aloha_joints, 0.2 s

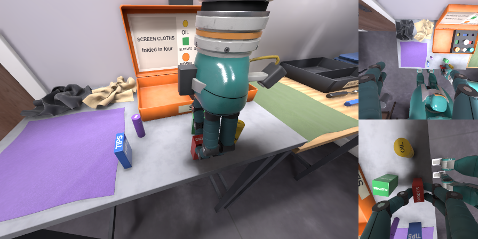R joints 97 50 -100 128 -99 65 103, 312 -100 51, 1 0 -100, -100 7 -1, 16, tips 0 -17 145, 12 16 147, -12 17 146. L joints 126 49 -75 61 -66 115 -44, 483 148 469, 0 0 -100, 0 -100 0, 126, tips 0 75 145, 12 -74 147, -12 -74 147. Torso joints 484. Base. Head -15 42. Camera 189 -22 227, 72 -19 -67, -26 -97 0
[2.193, 0.850, -1.313, 1.068, -1.144, 2.014, -0.766, 1.00, 0.000, 0.075, 0.145, 0.012, -0.074, 0.147, -0.012, -0.074, 0.147, 1.701, 0.873, -1.747, 2.229, -1.731, 1.137, 1.793, 0.13, 0.000, -0.017, 0.145, 0.012, 0.016, 0.147, -0.012, 0.017, 0.146, 0.484, 0.000, 0.000, 0.000, -0.262, 0.734]

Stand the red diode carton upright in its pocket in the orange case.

[2.193, 0.851, -1.313, 1.070, -1.144, 2.014, -0.765, 1.00, 0.000, 0.075, 0.145, 0.012, -0.074, 0.147, -0.012, -0.074, 0.147, 1.731, 0.895, -1.720, 2.247, -1.682, 1.156, 1.781, 0.01, 0.000, -0.008, 0.142, 0.012, 0.009, 0.144, -0.012, 0.011, 0.144, 0.484, 0.000, 0.000, 0.000, -0.262, 0.734]
